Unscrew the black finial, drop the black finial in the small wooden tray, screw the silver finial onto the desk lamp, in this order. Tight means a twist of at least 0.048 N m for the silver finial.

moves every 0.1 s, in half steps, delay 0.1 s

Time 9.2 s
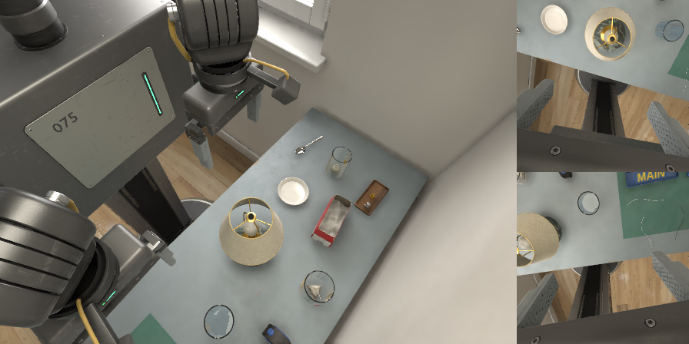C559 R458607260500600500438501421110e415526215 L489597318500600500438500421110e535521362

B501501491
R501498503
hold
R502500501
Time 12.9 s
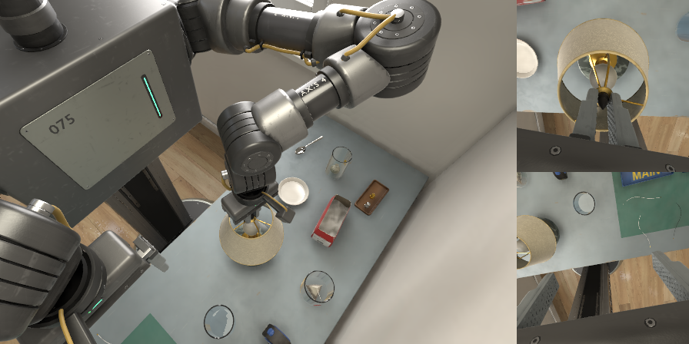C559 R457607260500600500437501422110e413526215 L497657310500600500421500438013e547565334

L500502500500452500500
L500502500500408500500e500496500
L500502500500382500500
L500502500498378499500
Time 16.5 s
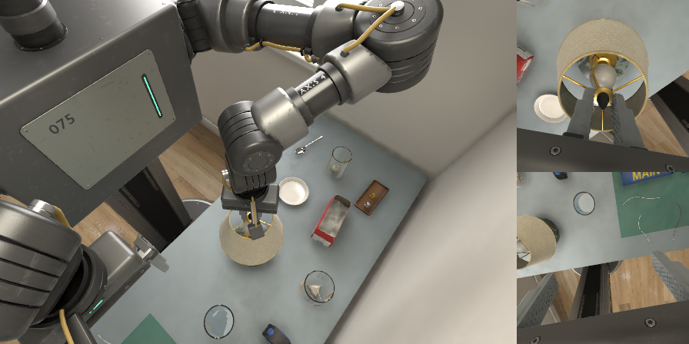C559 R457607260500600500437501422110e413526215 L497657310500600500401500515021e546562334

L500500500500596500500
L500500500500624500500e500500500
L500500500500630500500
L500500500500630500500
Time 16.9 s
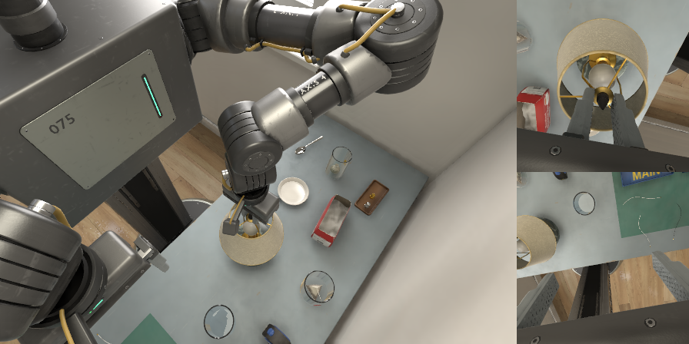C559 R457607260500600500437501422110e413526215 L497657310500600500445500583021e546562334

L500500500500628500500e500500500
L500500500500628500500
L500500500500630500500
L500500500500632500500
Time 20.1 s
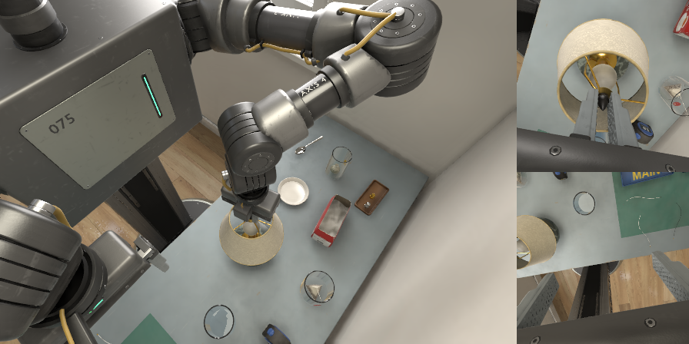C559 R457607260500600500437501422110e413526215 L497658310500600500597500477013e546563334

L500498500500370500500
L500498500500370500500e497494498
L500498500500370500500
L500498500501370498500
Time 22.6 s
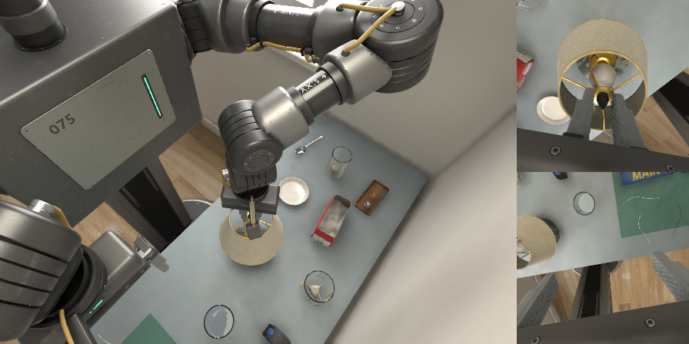C559 R457607260500600500437501422110e413526215 L497657310500600500409500541021e546562334

L500498500500630500500
L500500500500630500500e498498499
L500500500500628500500
L500500500500628500500
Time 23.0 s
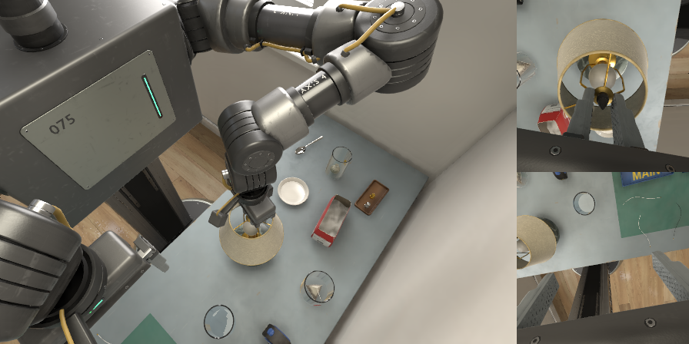C559 R457607260500600500437501422110e413526215 L497657310500600500464500593021e546562334

L500500500500632500500
L500500500500632500500
L500500500500630500500e501500498
L499500502500630500500
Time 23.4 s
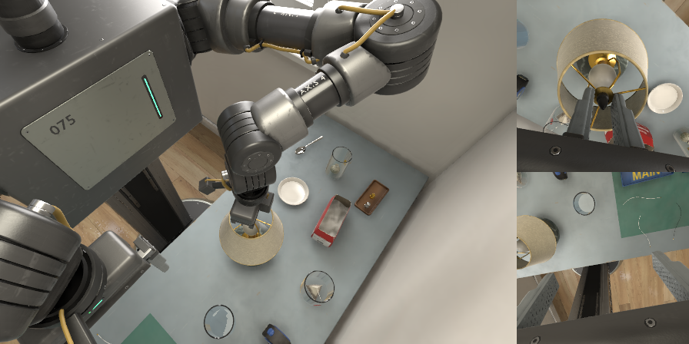C559 R457607260500600500437501422110e413526215 L497657310500600501561500580021e546563334

L499500502500628500500
L500500500499630502500e501500503
L500500500499630502500
L502500501500630500500
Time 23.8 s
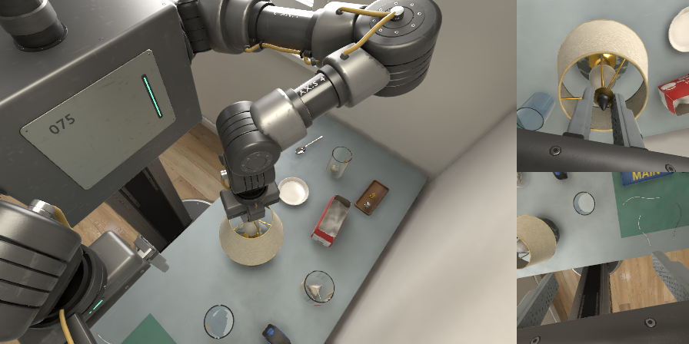C559 R457607260500600500437501422110e413526215 L497657310500600500600500503021e546563334

L500500500500630500500
L500500500500630500500e500500500
L500500500500630500500
L500500500500628500500
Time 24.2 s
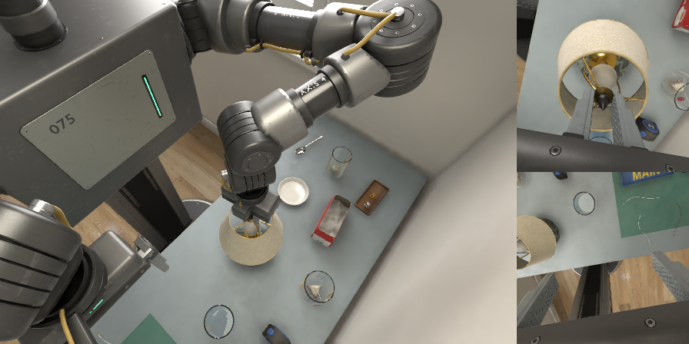C559 R457607260500600500437501422110e413526215 L497657310500600500565500424021e546564334

L500500500499630502500e501502503
L500500500499632502500
L500500500500622500494
L500500500500580500500
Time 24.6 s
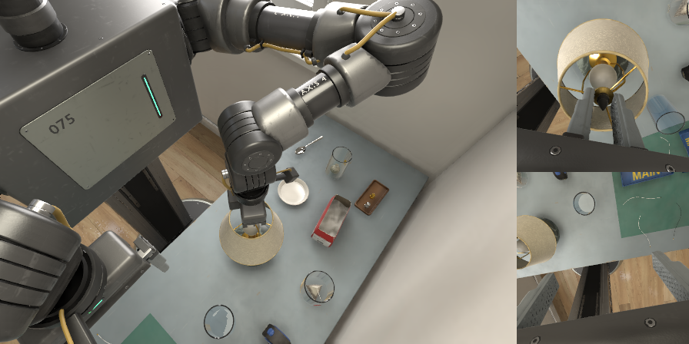C559 R457607260500600500437501422110e413526215 L497657310500600500492500400021e547564335

L500500500500532500500
L500500500500506500495
hold
L500500500500500500496
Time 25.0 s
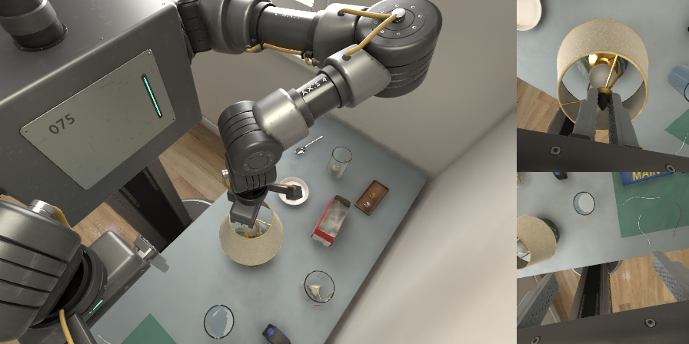C559 R457607260500600500437501422110e413526215 L497657310500600500467500405013e547564335

hold
L500500500500500500496
L500500500500492500504
L500500500500450500500
L500500500500402500500e497494498
L500500500500374500500
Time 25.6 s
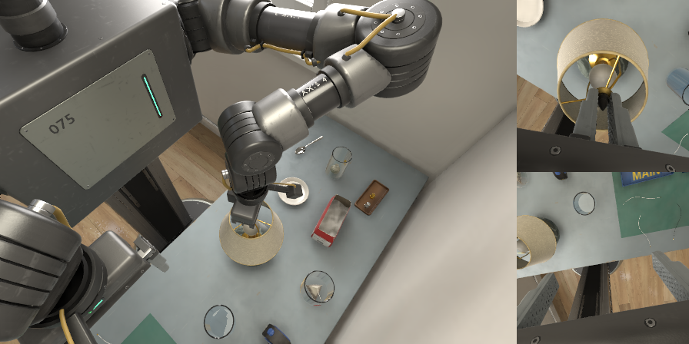C559 R457607260500600500437501422110e413526215 L497657310500600500499500400013e547564335

L500500500500372500500
L500498500500372500500
L500498500500370500500e496492500
L500498500500370500500
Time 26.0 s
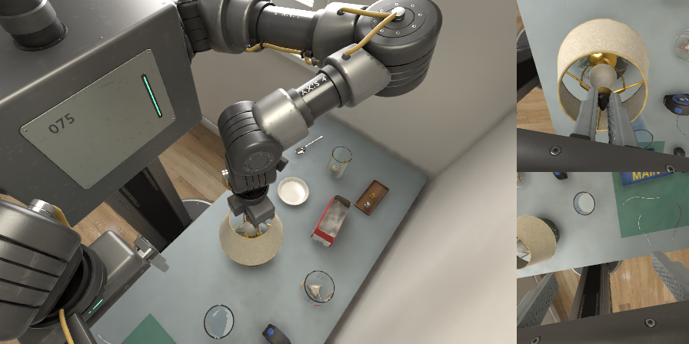C559 R457607260500600500437501422110e413526215 L497657310500600500570500428013e547564335

L500498500500370500500
L500498500500370500500
L500498500500370500500e497492498
L500498500500370500500
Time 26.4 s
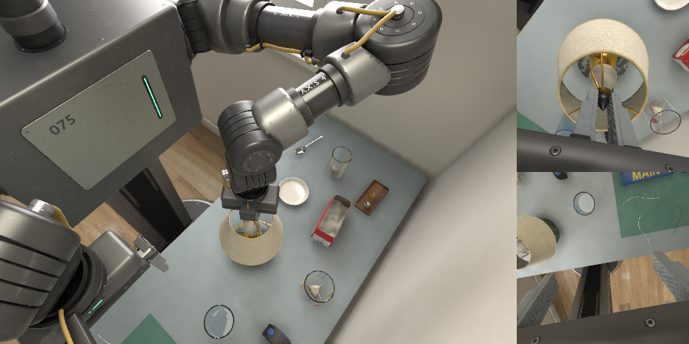C559 R457607260500600500437501422110e413526215 L497657310500600500598500521013e546563335

L500498500501370498500
L500498500500370500500
L500498500500370500500
L500498500500370500500e500496500
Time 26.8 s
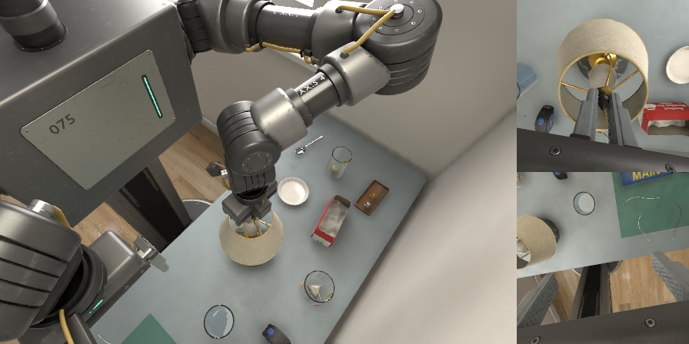C559 R457607260500600500437501422110e413526215 L497657310500600500554500584013e546563334

L500498500500370500500
L500498500500372500500e497492501
L500498500500368500500
L500498500500370500500
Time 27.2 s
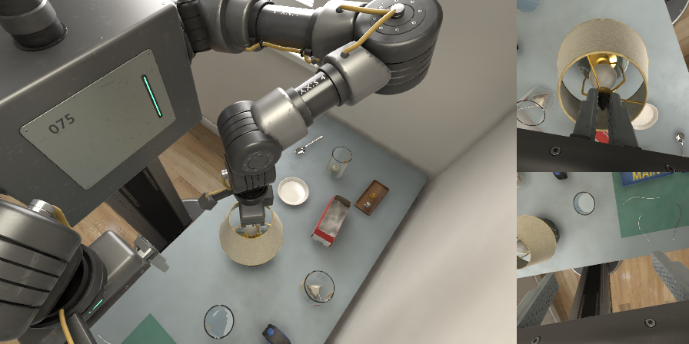C559 R457607260500600500437501422110e413526215 L497657310500600500458500591013e546562334

L500496500500368500500
L500496500500372500500e499490502
L500496500500380500500
L500496500500420500500
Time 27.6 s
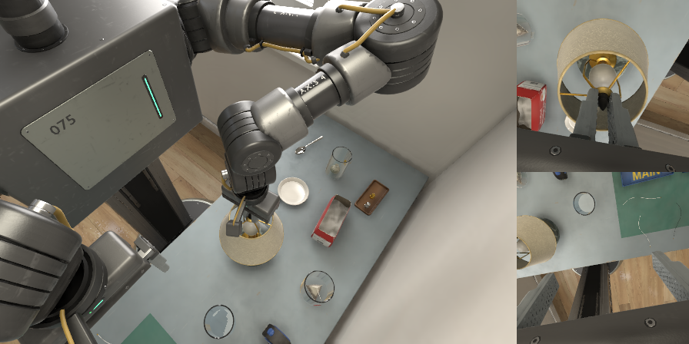C559 R457607260500600500437501422110e413526215 L497657310500600500403500525013e546562334

hold
hold
hold
L500496500500500500514
L500496500500500500508
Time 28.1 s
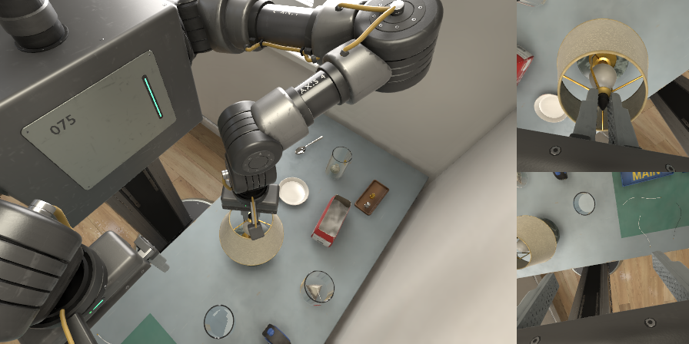C559 R457607260500600500437501422110e413526215 L497657310500600500401500510013e546562334

hold
L499500502
hold
hold
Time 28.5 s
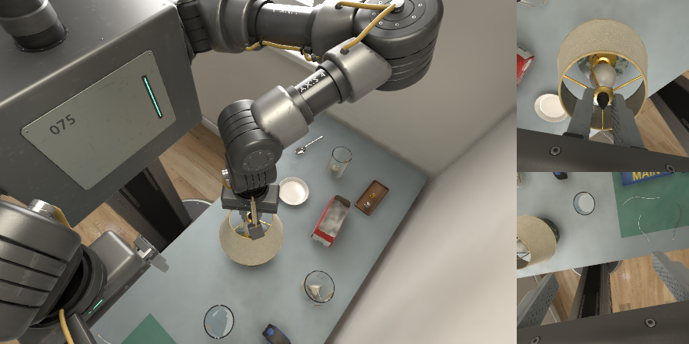C559 R457607260500600500437501422110e413526215 L497657310500600500401500510021e546561335

L500500500500526500500
L500500500500574500500
L500500500500614500500
L499500502500628500500e501500498
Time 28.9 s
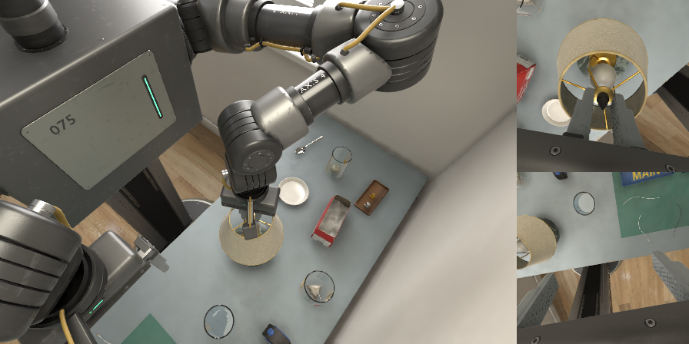C559 R457607260500600500437501422110e413526215 L497657310500600500409500541021e546562335

L499500502500628500500
L500500500500630500500
L500502500500630500500e500500500
L500500500500632500500
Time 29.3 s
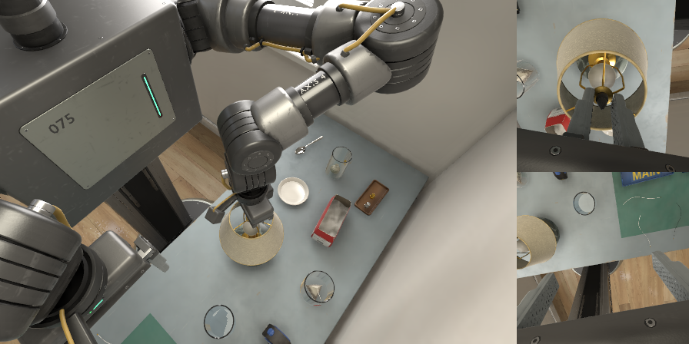C559 R457607260500600500437501422110e413526215 L497657310500600500475500597021e546562334

L500500500500628500500
L500500500500628500500
L500500500500630500500e502498501
L500500500499630502500
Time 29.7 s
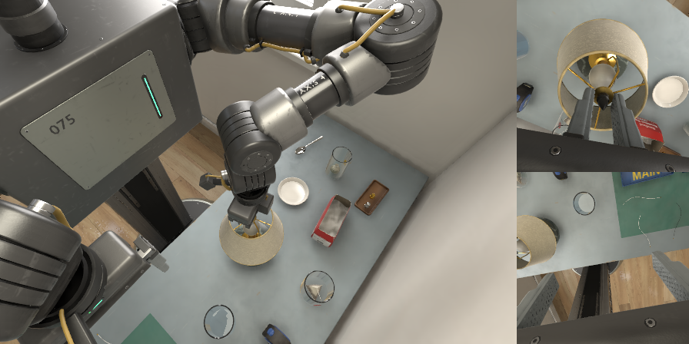C559 R457607260500600500437501422110e413526215 L497657310500600500569500573021e546563334

L500500500500630500500
L499500502500630500500
L499500502500630500500e500496500
L500500500500630500500
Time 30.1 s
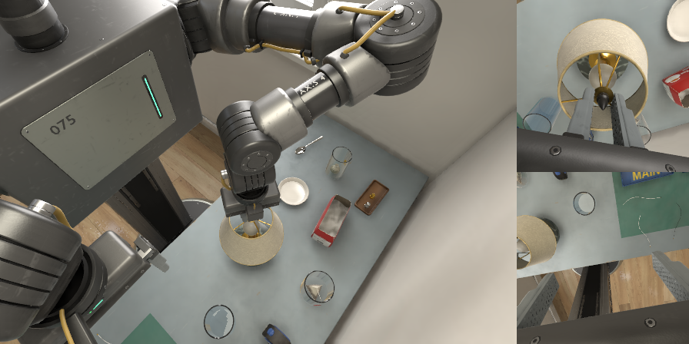C559 R457607260500600500437501422110e413526215 L497657310500600500600500503021e546563334

L501500498500630500500
L500500500500630500500
L500502500500630500500e504504500
L500502500500630500500
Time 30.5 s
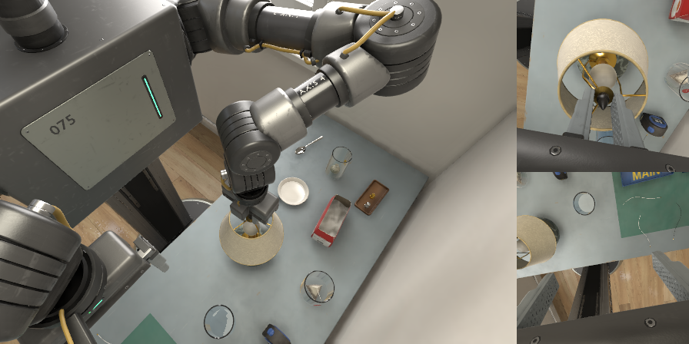C559 R457607260500600500437501422110e413526215 L497657310500600500556500417021e546564334

L500500500500630500500
L500500500502630501500e503498504
L500500500500606500494
L500500500500556500500
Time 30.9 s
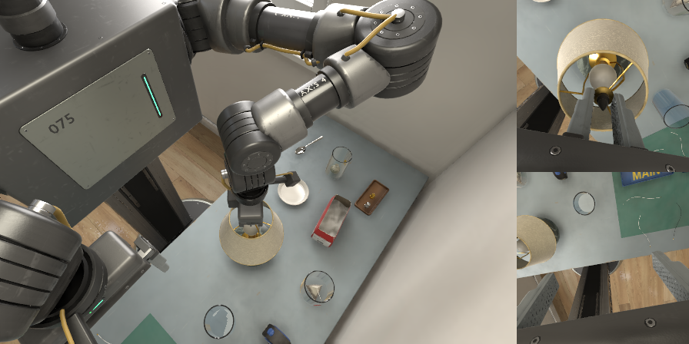C559 R457607260500600500437501422110e413526215 L497658310500600500481500402021e546564334

hold
L500500500500500500495
hold
L500500500500500500496
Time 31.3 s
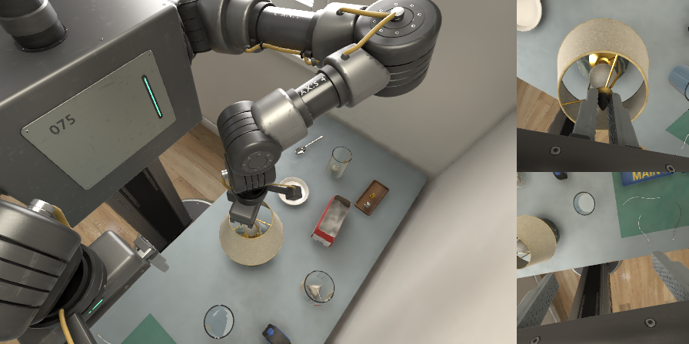C559 R457607260500600500437501422110e413526215 L497657310500600500467500405013e546564334

L500500500500472500500
L500500500500424500496
L500500500500388500504
L500498500500374500500e500494500
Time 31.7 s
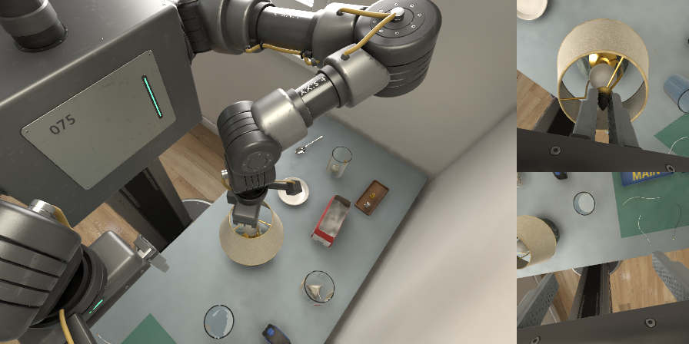C559 R457607260500600500437501422110e413526215 L497657310500600500510500401013e546564334

L500498500500370500500
L500498500500368500500
L500498500500370500500e499494502
L500498500500370500500
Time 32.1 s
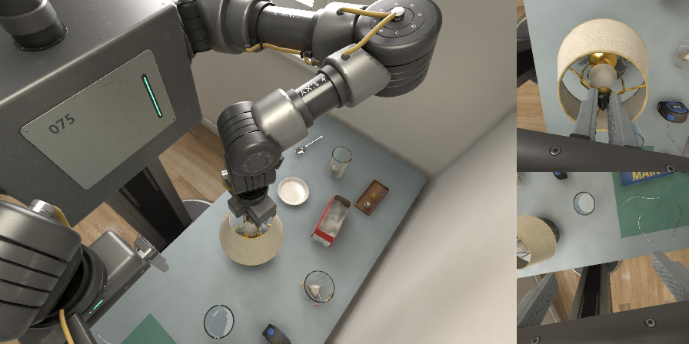C559 R457607260500600500437501422110e413526215 L497657310500600500578500437013e546564334

L499498502500370500500
L499498502500370500500
L499498502500370500500e498494499
L499498502500370500500
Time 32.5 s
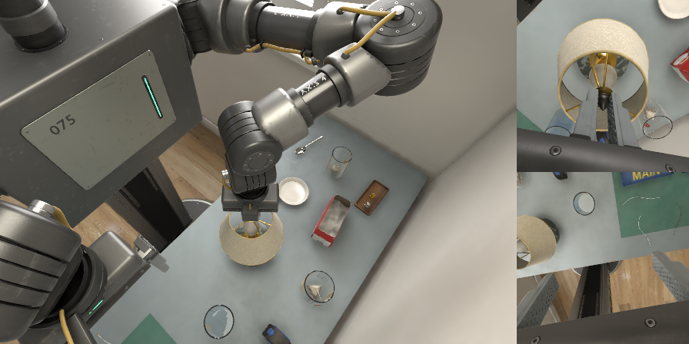C559 R457607260500600500437501422110e413526215 L497657310500600500598500521013e546563335

L499498502501370498500
L499498502500370500500
L499498502500370500500e497492501
L499498502500368500500
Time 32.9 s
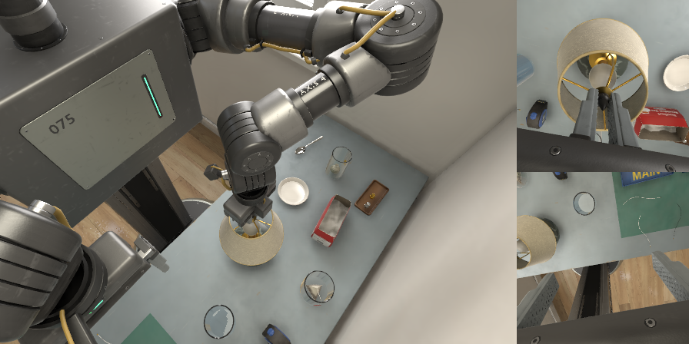C559 R457607260500600500437501422110e413526215 L497657310500600500545500589013e546563334

L499498502502368501500
L499498502500370500500
L499496502500370500500
L500496500500370500500e498494499
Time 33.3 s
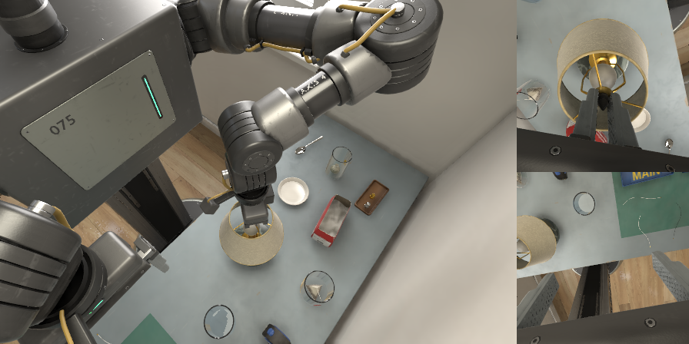C559 R457607260500600500437501422110e413526215 L497657310500600500458500591013e546563334

L500496500500368500500
L500496500500370500500
L500496500500398500500e499492502
L500496500500444500500
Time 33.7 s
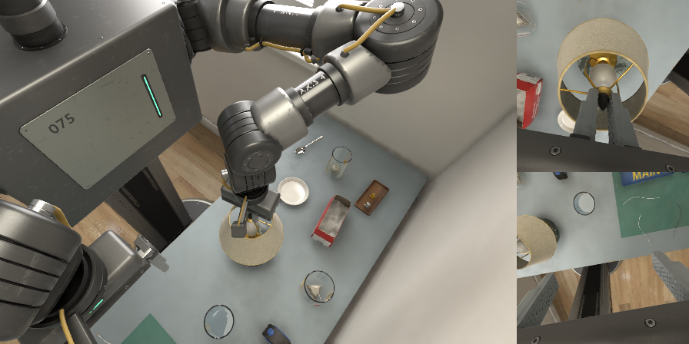C559 R457607260500600500437501422110e413526215 L497657310500600500402500518013e546562334

hold
hold
hold
L500496500500500500515
L500496500500500500508
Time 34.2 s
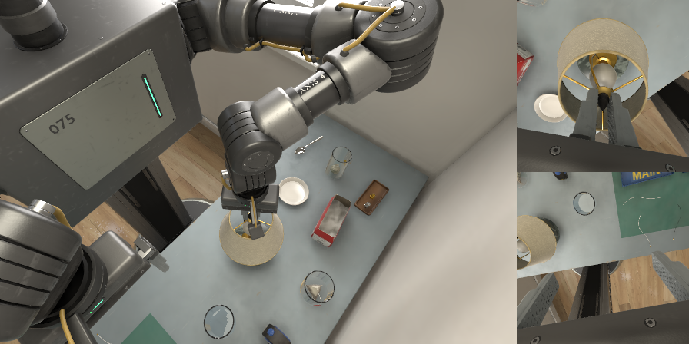C559 R457607260500600500437501422110e413526215 L497657310500600500400500510013e546562334

hold
hold
hold
hold
L500500500500528500500
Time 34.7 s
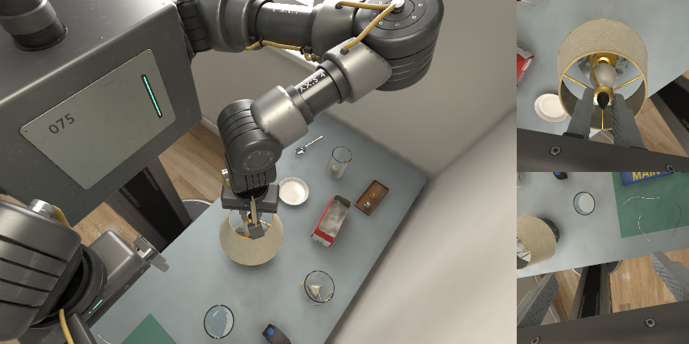C559 R457607260500600500437501422110e413526215 L497657310500600500400500510021e546561334

L499500502500576500500
L499500502500614500500
L500500500500628500500e500500500
L500500500500628500500
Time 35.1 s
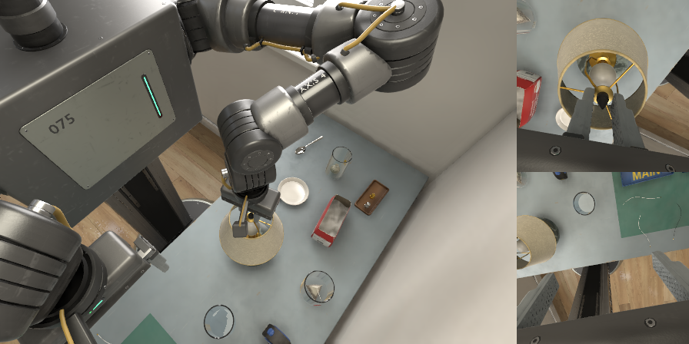C559 R457607260500600500437501422110e413526215 L497657310500600500420500560021e546562334

L500500500500628500500
L500500500500630500500e500502500
L500500500500630500500
L500500500500630500500
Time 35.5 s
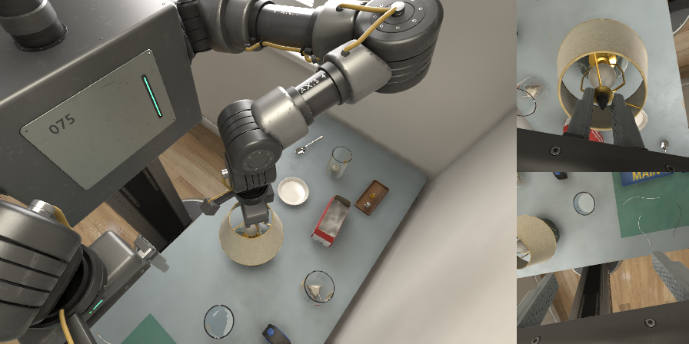C559 R457607260500600500437501422110e413526215 L497657310500600500509500600021e546562334

L500500500500630500500e500500500
L500502500500630500500
L499500502500630500500
L499500502500630500500e500498500
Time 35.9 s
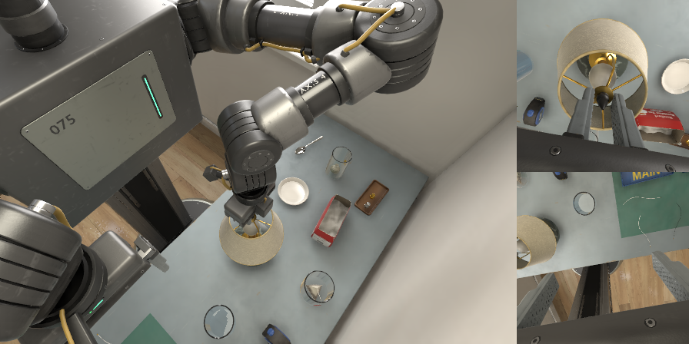C559 R457607260500600500437501422110e413526215 L497657310500600500576500565021e546563334

L500500500500632500500
L500500500500630500500
L500500500500630500500
L500500500500628500500e502500501
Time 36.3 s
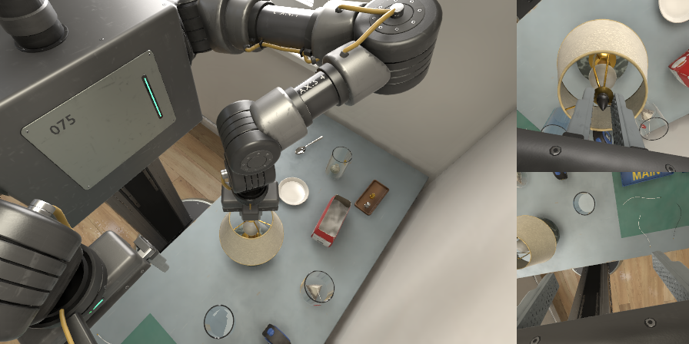C559 R457607260500600500437501422110e413526215 L497657310500600500598500481021e546563334

L500500500500632500500
L500500500500630500500
L500500500500628500500
L500500500500630500500e502500501
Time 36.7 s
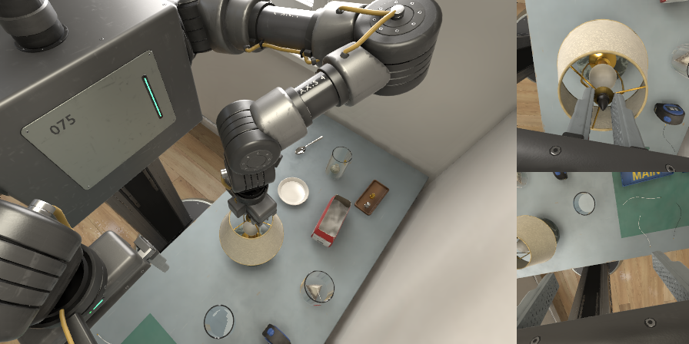C559 R457607260500600500437501422110e413526215 L497657310500600500536500407021e546564334

L500500500500632500500
L500500500502606501494
L500500500502554501500
hold
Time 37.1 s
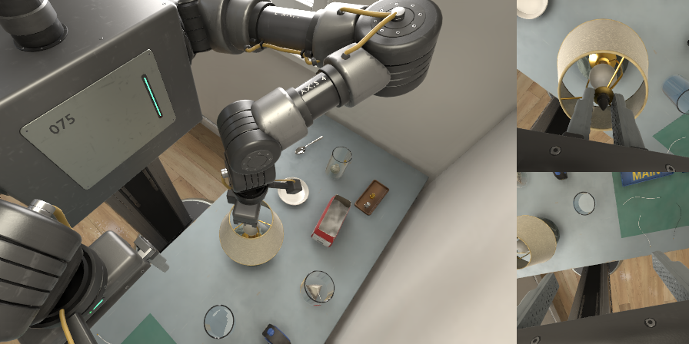C559 R457607260500600500437501422110e413526215 L497657310500600500470500405021e547564335

hold
L500500500500500500495
hold
L499500502500500500496
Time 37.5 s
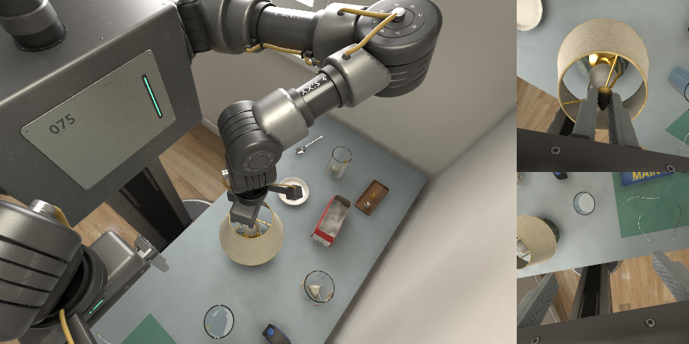C559 R457607260500600500437501422110e413526215 L497657310500600500468500405013e547564335

hold
L499500502500474500496
L500500500500426500504e498496499
L500500500500388500500
L500500500500370500500
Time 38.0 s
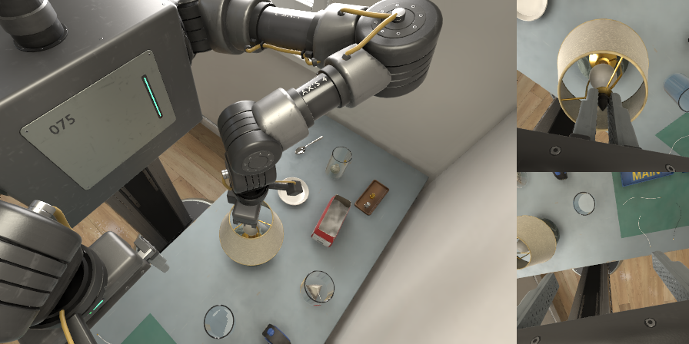C559 R457607260500600500437501422110e413526215 L497657310500600500509500400013e547564335

L500498500500368500500e497494501
L500498500500370500500
L500498500501370498500
L500498500501372498500
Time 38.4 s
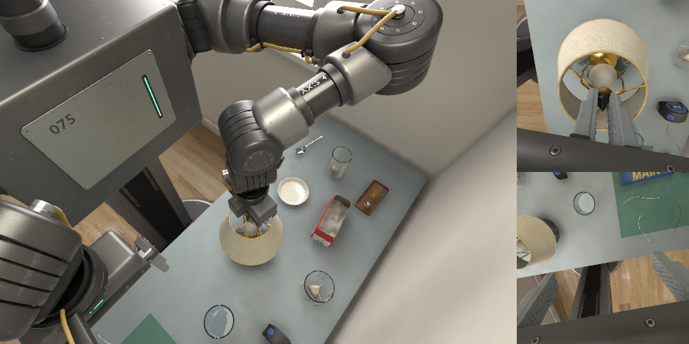C559 R457607260500600500437501422110e413526215 L497657310500600500578500437013e546563335

L500498500500370500500e496492500
L500498500498370499500
L500498500500370500500
L500498500500370500500
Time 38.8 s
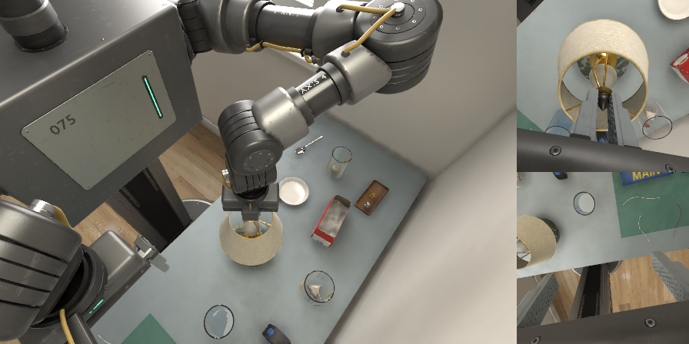C559 R457607260500600500437501422110e413526215 L497657310500600500598500521013e546563335

L500498500500370500500
L500498500501368498500e497492496
L500498500501370498500
L500498500501370498500
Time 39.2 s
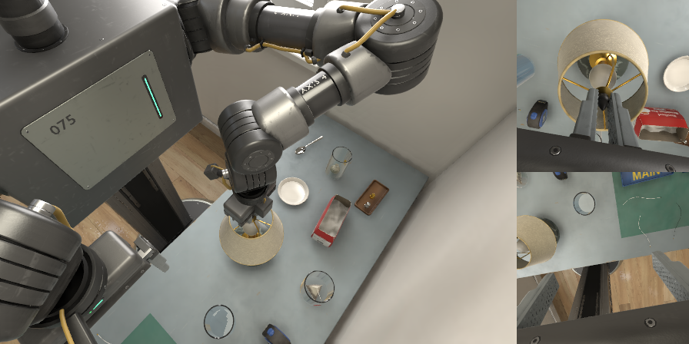C559 R457607260500600500437501422110e413526215 L497657310500600500544500590013e546562334

L500498500500370500500e499494502
L500498500500368500500
L500498500500372500500
L500498500500370500500
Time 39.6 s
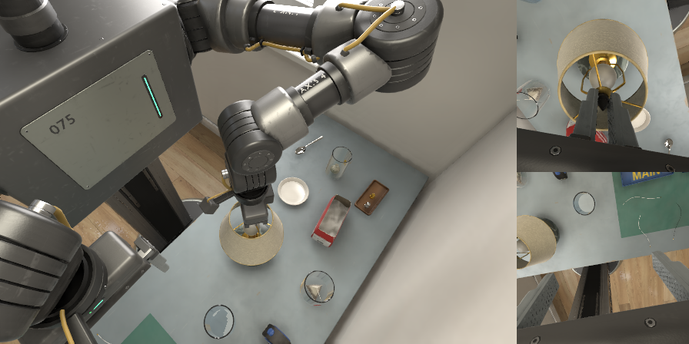C559 R457607260500600500437501422110e413526215 L497657310500600500458500591013e546562334

L500496500500370500500e499494502
L500496500500370500500
L499496502500396500500
L499496502500442500500
